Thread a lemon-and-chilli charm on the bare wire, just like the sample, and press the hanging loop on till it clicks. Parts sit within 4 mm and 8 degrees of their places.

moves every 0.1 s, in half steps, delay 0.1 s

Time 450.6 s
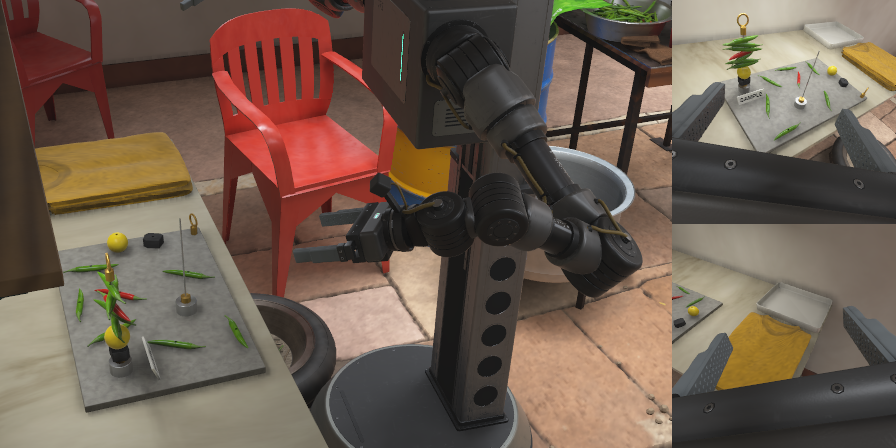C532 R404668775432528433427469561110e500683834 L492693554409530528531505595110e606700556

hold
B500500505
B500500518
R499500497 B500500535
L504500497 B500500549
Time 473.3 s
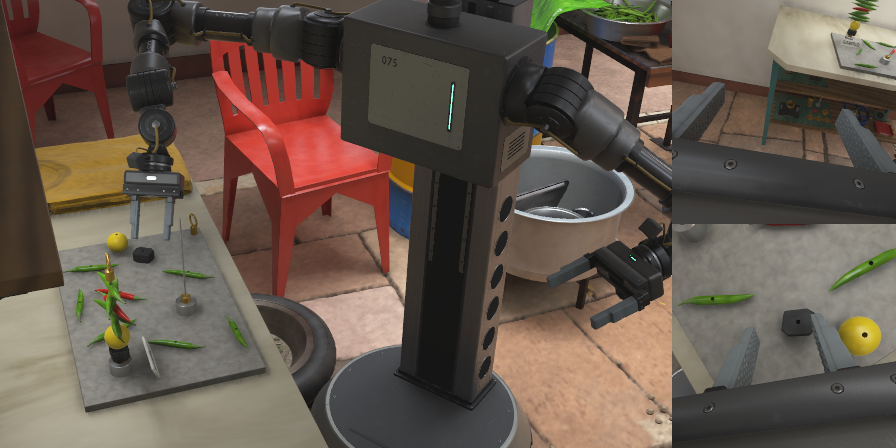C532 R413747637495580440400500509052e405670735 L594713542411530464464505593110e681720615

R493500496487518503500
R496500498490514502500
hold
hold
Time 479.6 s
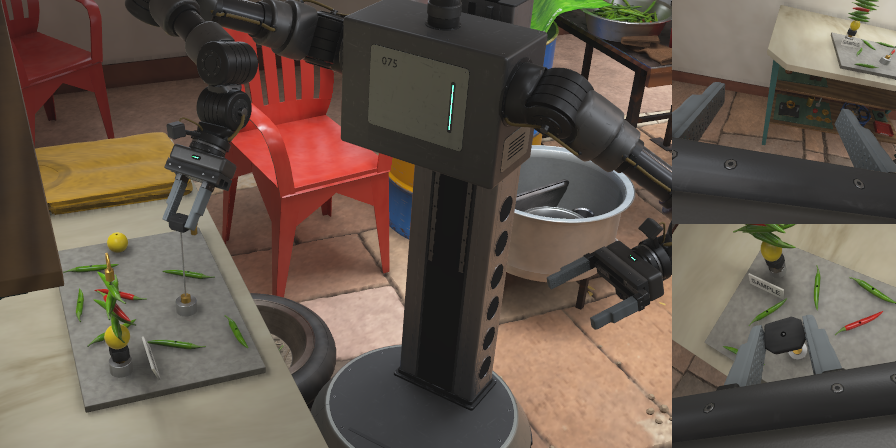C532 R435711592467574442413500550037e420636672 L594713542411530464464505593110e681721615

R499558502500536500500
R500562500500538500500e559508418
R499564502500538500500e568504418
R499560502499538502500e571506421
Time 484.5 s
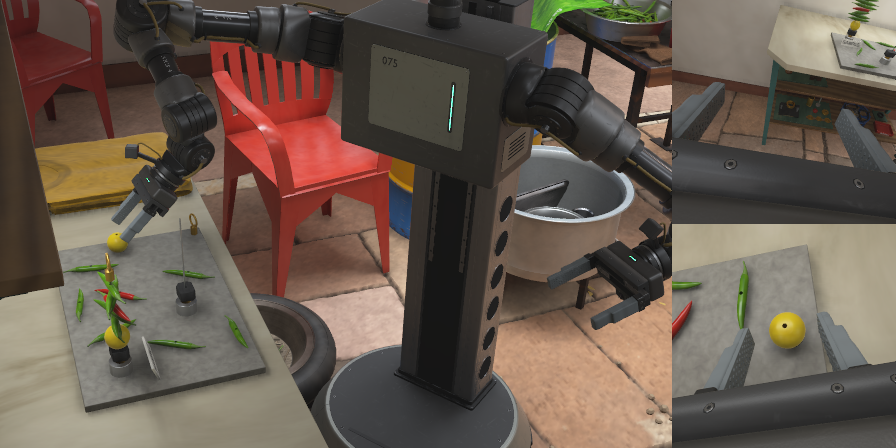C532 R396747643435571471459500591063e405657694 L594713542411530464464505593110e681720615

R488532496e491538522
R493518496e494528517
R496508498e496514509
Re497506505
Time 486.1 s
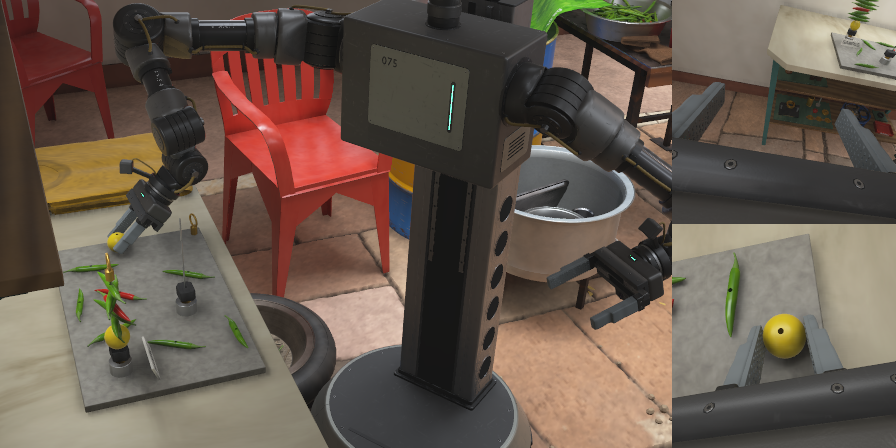C532 R393754642436571471458500591038e404665698 L594713542411530464464505593110e681720615

R518452487500486500500
R534430472498476499500
R546420458500472500500
R554418442500472500500
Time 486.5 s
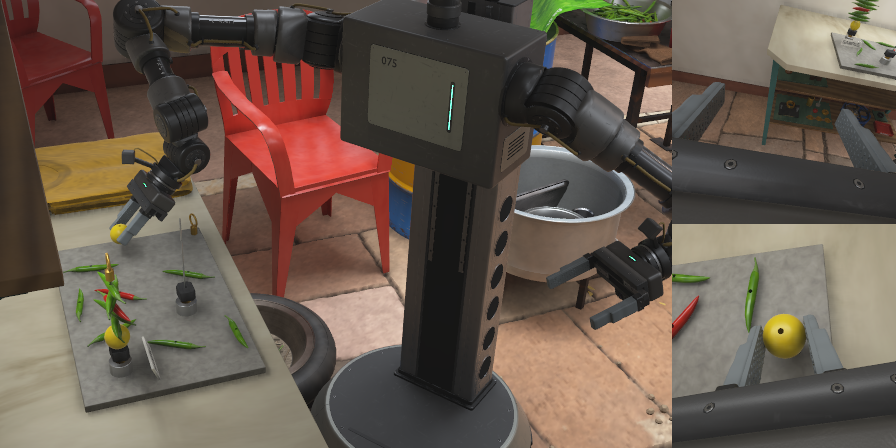C532 R397746640439571465450500587038e404661701 L593713542411530464464505593110e681720615

R557420432500472500500
R557424426500474500500e518442464
R557428426500474500500e522444462
R562428426500474500500e524446461
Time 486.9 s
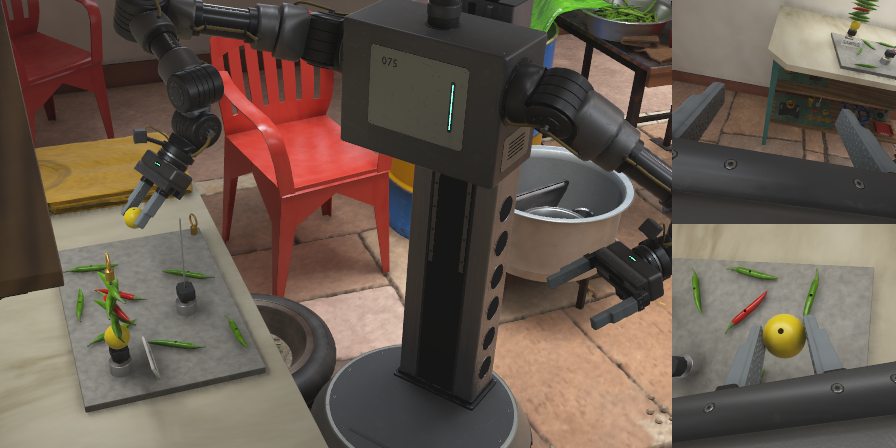C532 R408730627447571453434500575038e406650696 L593713542411530464464505593110e681721615

R566432430500474500500e522454464
R574432437500472500500e525450468
R581434447500470500500
R581440460500468500500
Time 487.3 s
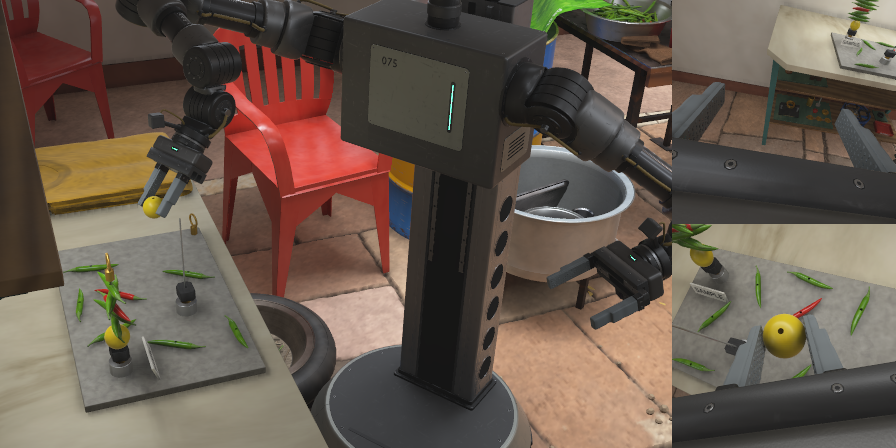C532 R421716612456571444421500562038e412639688 L593713542411530464464505593110e681720615

R573446470498470499500
R560460479499474497500
R544472484501478498500
R529482488500482500500
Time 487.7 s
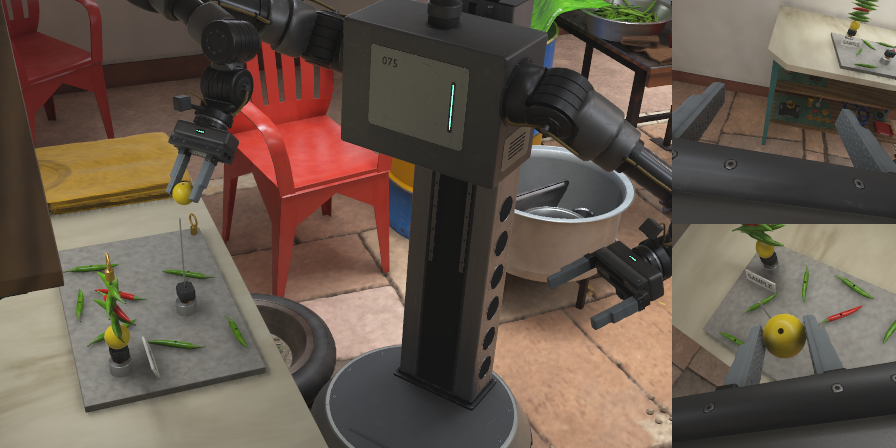C532 R436705605469571437410500544038e415633686 L594713542411530464464505593110e681721615

R513490491500486500500
R504496496
R501500498
hold
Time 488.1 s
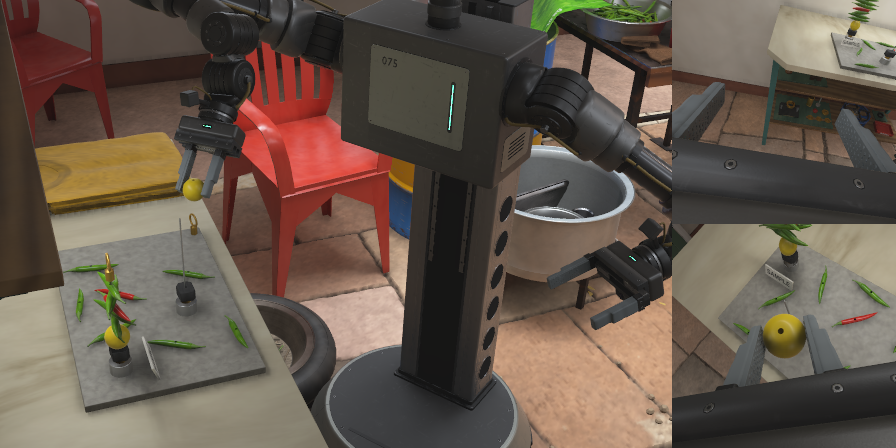C532 R440702603475571434406500535038e414633687 L594713542411530464464505593110e681721615

hold
hold
R499500502
hold
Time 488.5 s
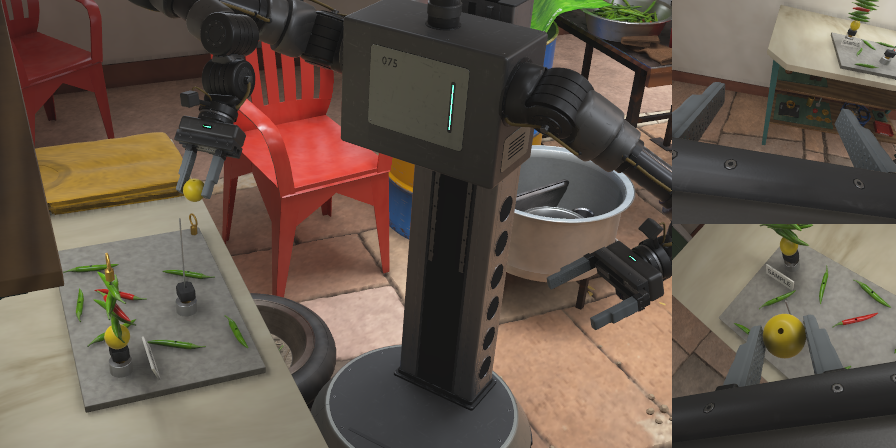C532 R440702603475571434406500535038e414633687 L594713542411530464464505593110e681721615

R499502502
R501502503
hold
hold
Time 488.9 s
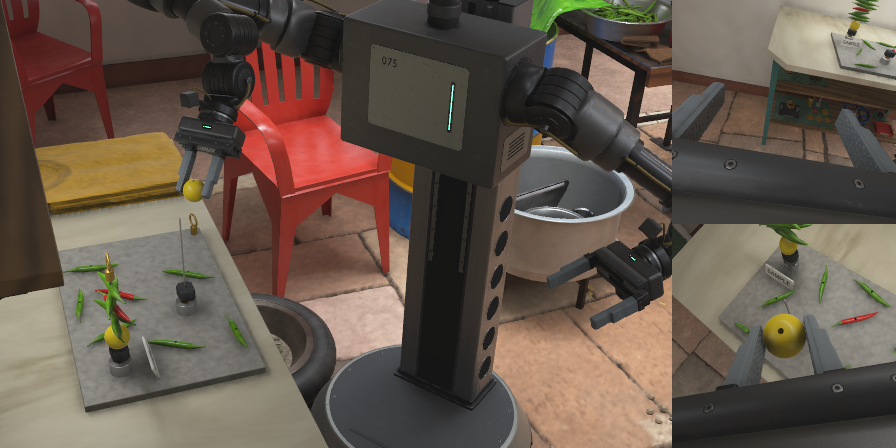C532 R440703603475571434406500535038e414633687 L593713542411530464464505593110e681721615

hold
R496500491
R489500481
R486500470e500506491
R485502463e502506487
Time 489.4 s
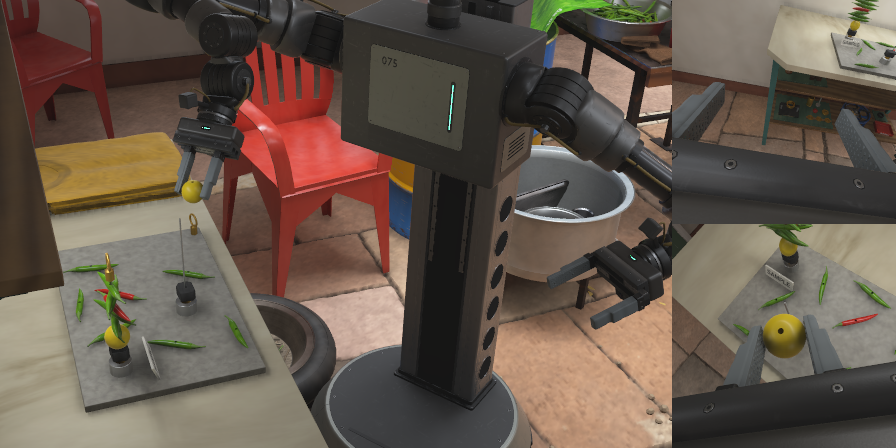C532 R439703602475571434406500535038e414634687 L594713542411530464464505593110e681721615

R483502462e501510485
R484502465e500512487
R487502473e498510490
R490504484e499508493
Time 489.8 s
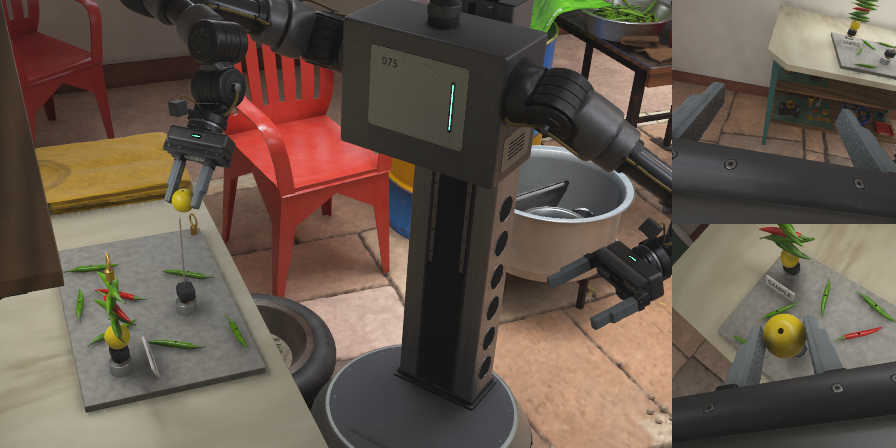C532 R436703594475571434406500535038e414636684 L594713542411530464464505593110e681721615

R496504491e497508496
R499508497e499504497
R500508500
R501508503
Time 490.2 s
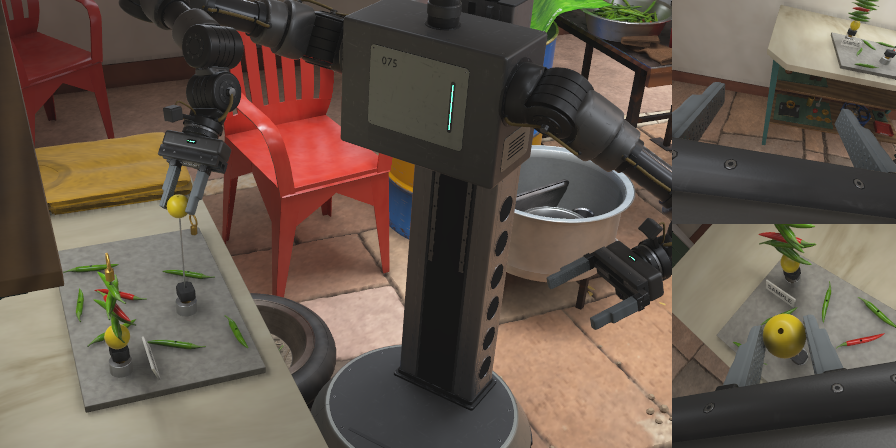C532 R435704592475571434406500535038e414637682 L593713542411530464464505593110e681721615

R502508501
R500508500
hold
hold
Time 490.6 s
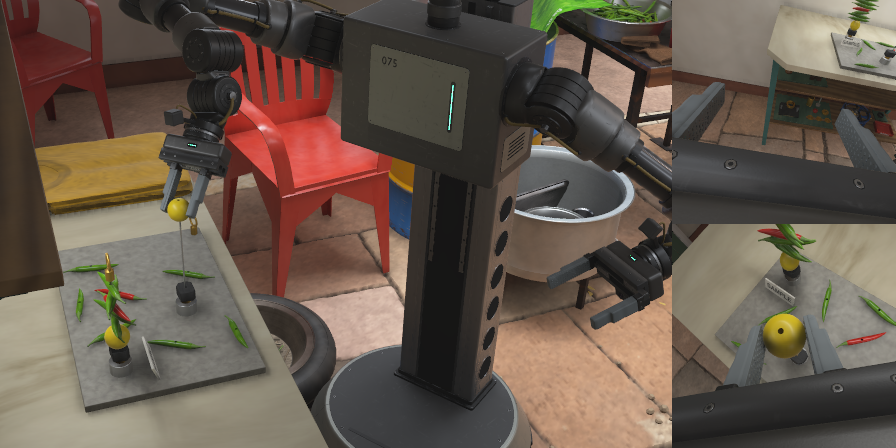C532 R435706592475571434406500535038e414638682 L593713542411530464464505593110e681720615

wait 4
R503498499
hold
hold
hold
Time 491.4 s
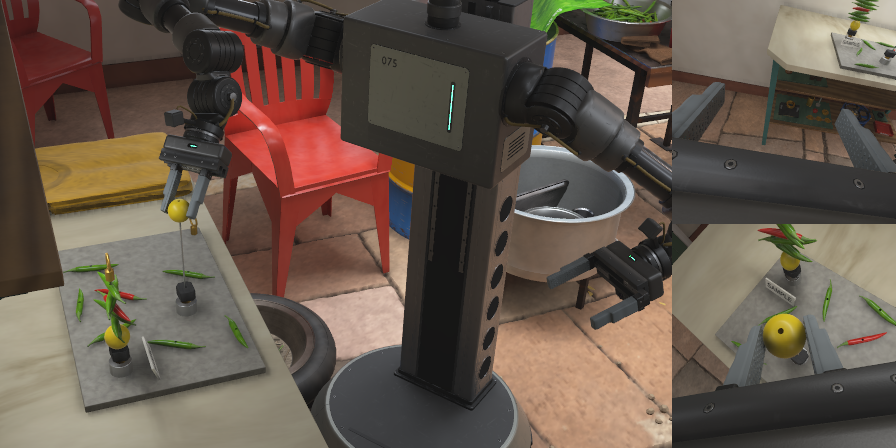C532 R435706592475571434406500535038e414638682 L593713542411530464464505593110e681720615

R499516502
R499536502
R498564499
R498582499
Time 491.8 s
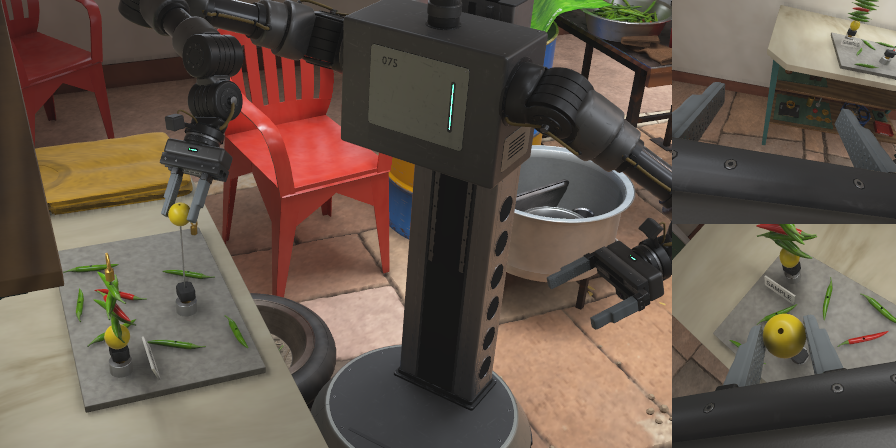C532 R435709592475571434406500535038e413640681 L594713542411530464464505593110e681720615

R500598500
R499602502e488570487
R499590502
R499576502
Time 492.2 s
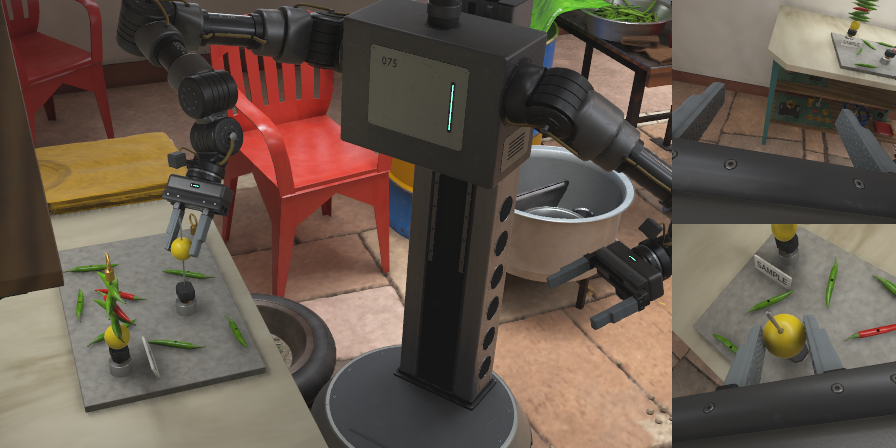C532 R435728592475571434406500535038e411654678 L593713542411530464464505593110e681721615

R502554501
R502536501498500499515
R502518501
R499506502
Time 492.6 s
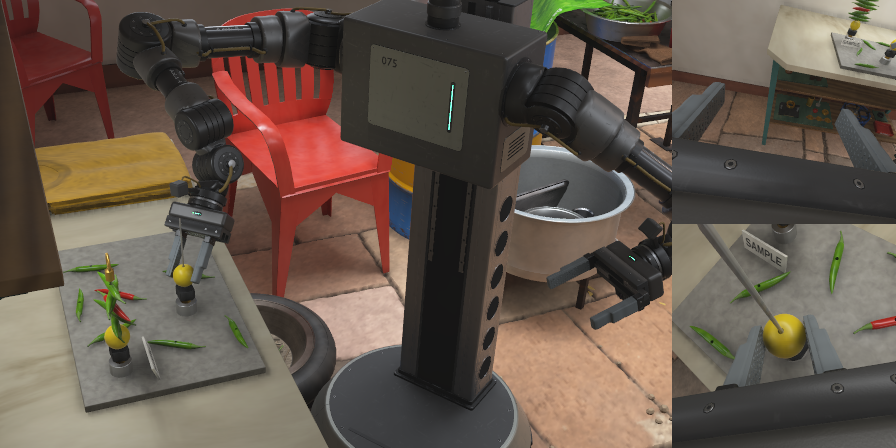C532 R435739592475571434406500535038e410663677 L593713542411530464464505593110e681721615

hold
hold
hold
R508486515503508499500
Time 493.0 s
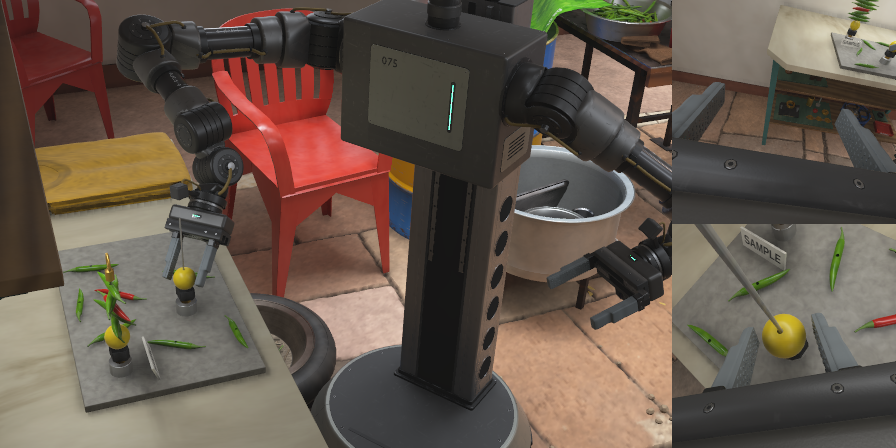C532 R435741592475571434406500535053e410664678 L594713542411530464464505593110e681721615

R513474531503518499500
R512466538503524499500
R503472538503526499481
R488478537503528499500
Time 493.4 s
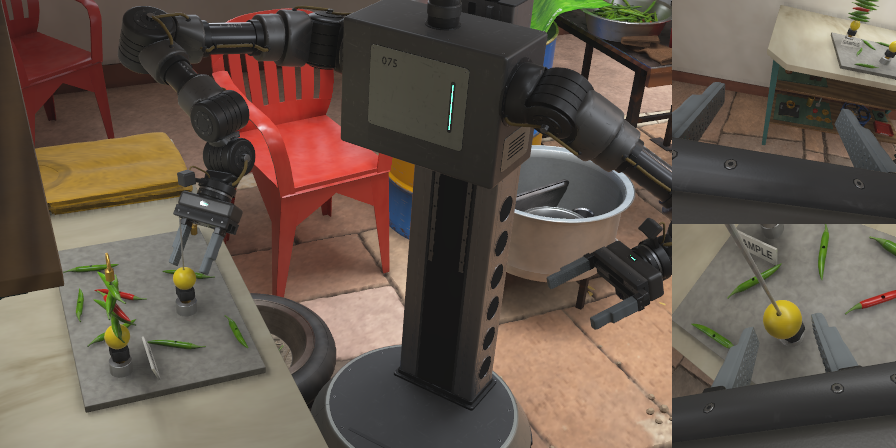C532 R437736598468572438411501546053e412658673 L594713542411530464464505593110e681721615

R470486537503528499500
R445496542503534499500e510470494
R424504549504538500500
R406510553503542499500
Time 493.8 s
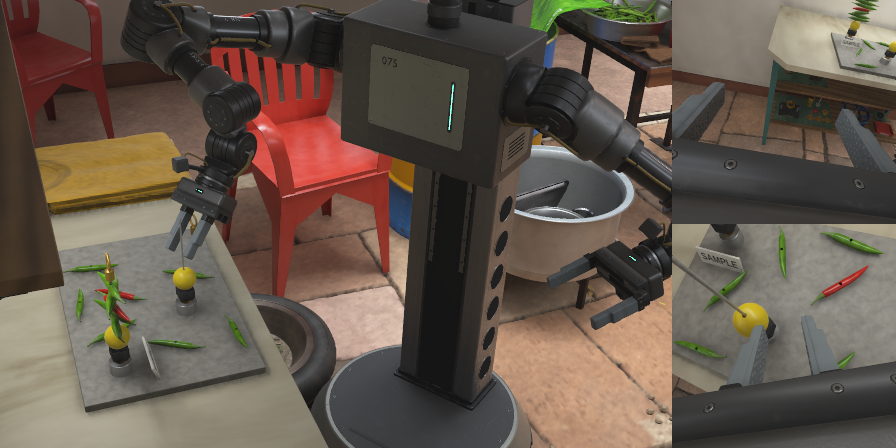C532 R430734606457573447423501564034e415651670 L594713542411530464464505593110e681720615

R394518554503542499500
R391524553503542499500
R391528548504542497500e481514538
R398532543502542496500
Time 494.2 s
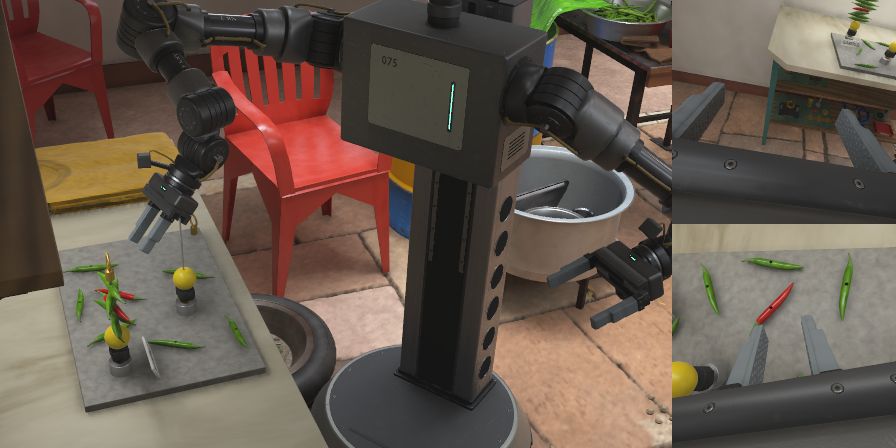C532 R409738617444574463445500584034e411653677 L593713542411530464464505593110e681720615

R405532537501540498500
R422534530501536498500
R441534520501532498500
R462528510501524498500
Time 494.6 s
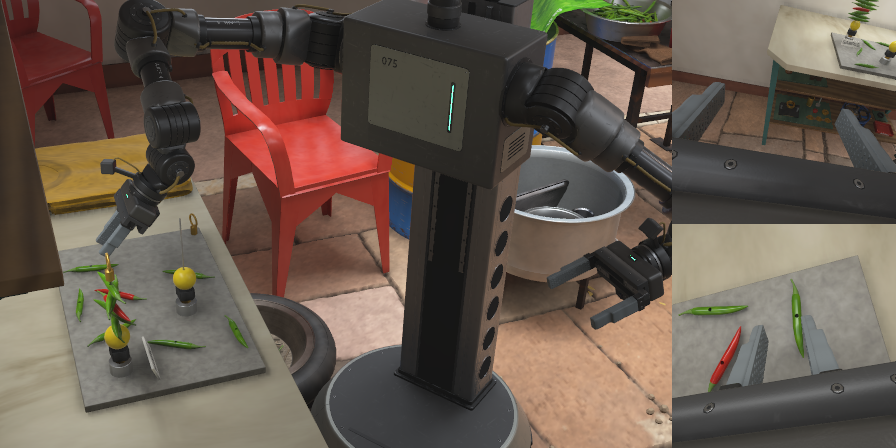C532 R391745624438576480469500595034e409657681 L593713542411530464464505593110e681721615

R480520504501516498500
R493508501500510500500
hold
hold
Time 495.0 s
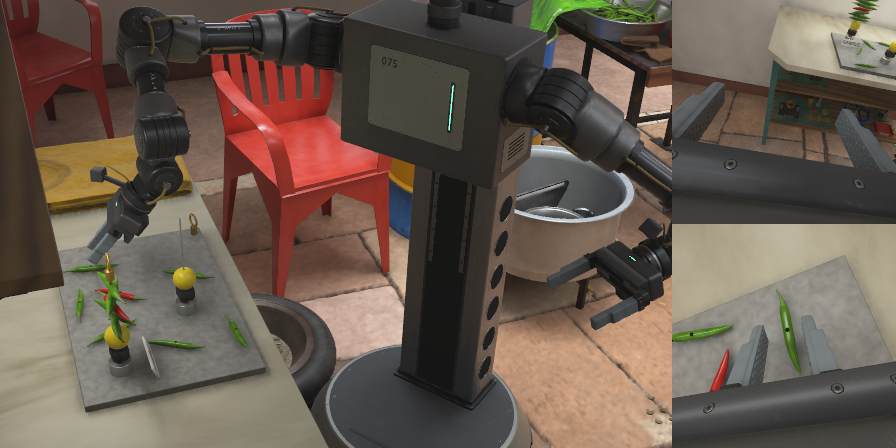C532 R387748625437577487480500598034e409661679 L594713542411530464464505593110e681721615

R500502500
hold
R497506501
R493516501500498500500
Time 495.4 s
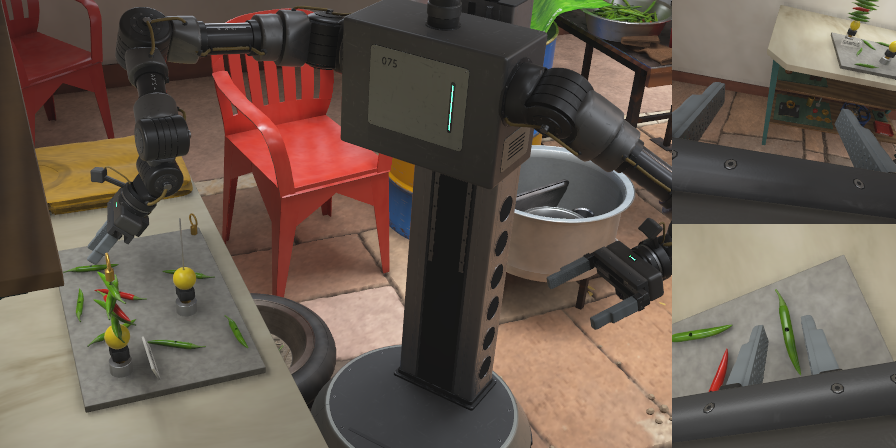C532 R387749625437577487480500598034e410661678 L593713542411530464464505593110e681721615

R489524499
R487528498
R490526497500500500486
R494520499
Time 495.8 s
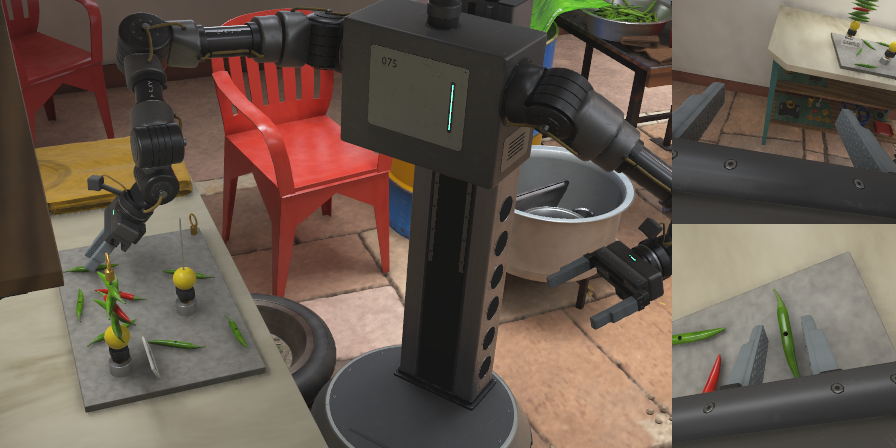C532 R385753624437577487479500598034e409664679 L593713542411530464464505593110e681721615

R498510499
R499504502
hold
hold
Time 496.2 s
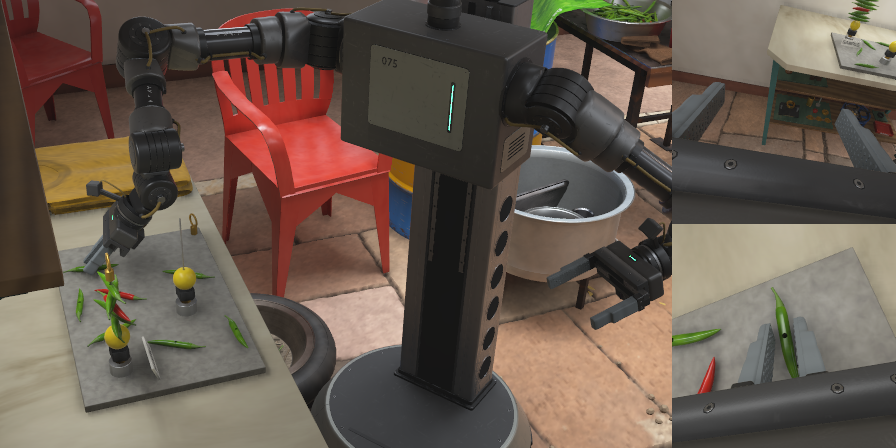C532 R384756624437577487479500598020e409666679 L594713542411530464464505593110e681721615

R500500500500500500488
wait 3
R500500500500500500497
R500500500500500500497
R500500500500500500497
R500500500500500500497
R500500500500500500505
hold
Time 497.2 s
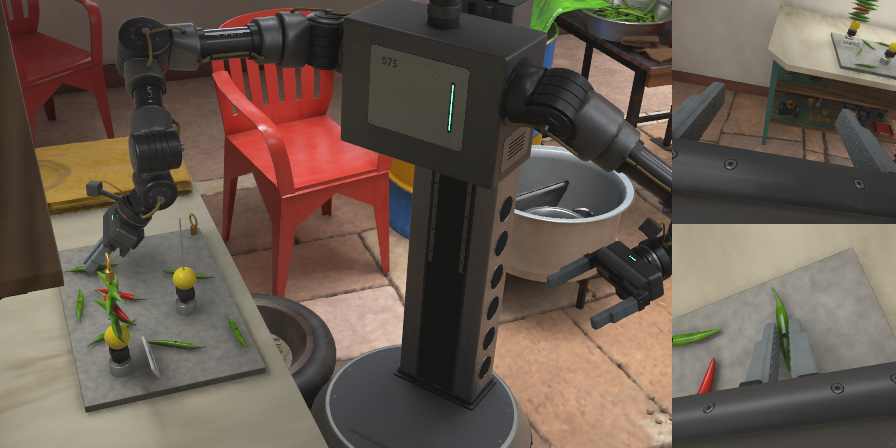C532 R384756624437577487479500598011e409666679 L594713542411530464464505593110e681721615

hold
R503490499500490500500
R506478496500482500500e493476528
R513464493500472500500
R521456490500466500500
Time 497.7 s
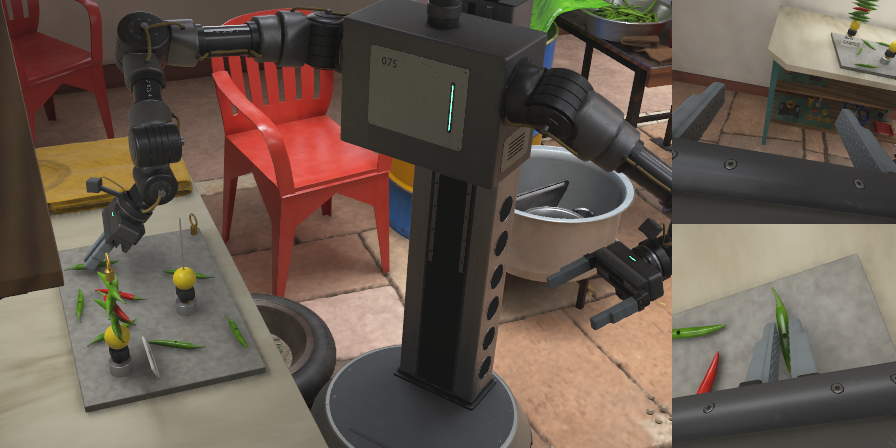C532 R385753624438577482471500596011e408664681 L593713542411530464464505593110e681721615

R529452488500462500500
R535450484500460500500
R540450482498460499500
R543450481498460499500
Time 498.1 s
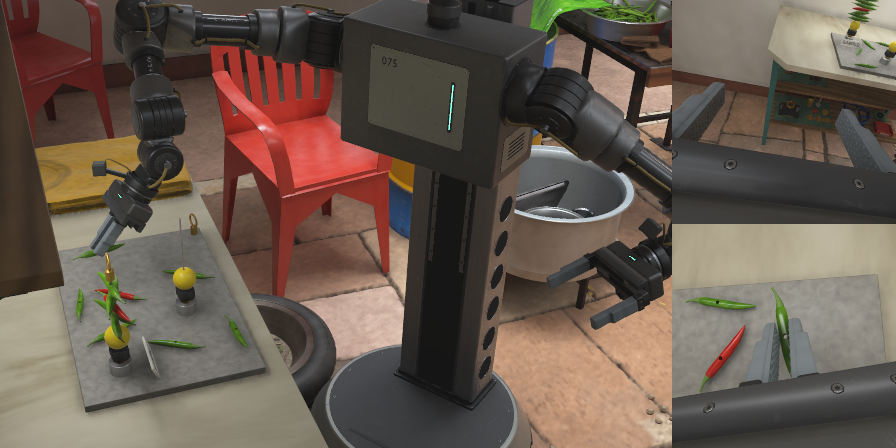C532 R391743621445576466447499585011e406658690 L593713542411530464464505593110e681721615

R545450482500460500500
R545450482500460500500
R545450482500460500500e498476544
R545450482501460498500e500474540
